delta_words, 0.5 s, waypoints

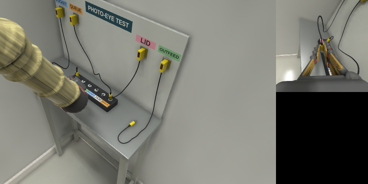R -229 553 616, -31 49 82, 68 -48 55, 14. Camera 663, 9 68 73, 99 -13 0

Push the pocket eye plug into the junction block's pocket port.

R right 76 down 14 near 9 tipaway 7 cw 28 tipleft 27 close 14
